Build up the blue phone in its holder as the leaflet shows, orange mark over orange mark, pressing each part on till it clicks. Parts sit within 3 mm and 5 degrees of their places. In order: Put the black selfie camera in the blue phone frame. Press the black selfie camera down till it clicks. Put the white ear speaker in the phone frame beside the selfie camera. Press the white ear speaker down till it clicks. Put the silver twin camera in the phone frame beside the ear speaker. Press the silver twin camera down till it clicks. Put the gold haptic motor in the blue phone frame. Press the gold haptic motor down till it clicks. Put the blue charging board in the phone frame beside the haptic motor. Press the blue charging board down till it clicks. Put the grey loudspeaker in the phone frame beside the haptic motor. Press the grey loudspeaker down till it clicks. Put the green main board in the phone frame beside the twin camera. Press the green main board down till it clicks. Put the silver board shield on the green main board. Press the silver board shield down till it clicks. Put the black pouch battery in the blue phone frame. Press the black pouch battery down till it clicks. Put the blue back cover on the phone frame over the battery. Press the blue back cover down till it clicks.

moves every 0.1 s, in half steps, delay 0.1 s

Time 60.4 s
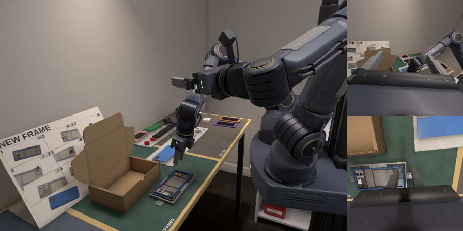C519 R499622468480597510546500589043e549523517 L510527404452507587587490549110e603494387

R521484599495494489500
R521490599495494489500
R521494599495494489500
R522498600494494487500
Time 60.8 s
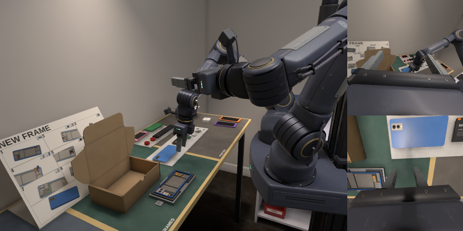C519 R503619490487599505542500591043e557520535 L510527404452507587587490549110e603494387

R522500600494494487500
R521502601497494488500
R521504599497494488500
R521506599497494488500
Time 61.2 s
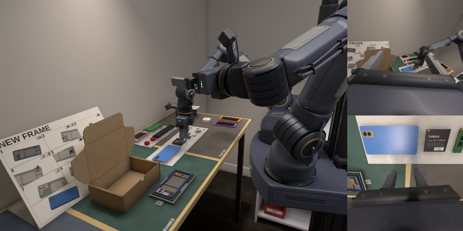C519 R507620512497600501538500593043e565521549 L510527404452507587587490549110e603494387

R521508601497494488500
R521510601495494489500
R521512599495494489500
R521514597497494490500
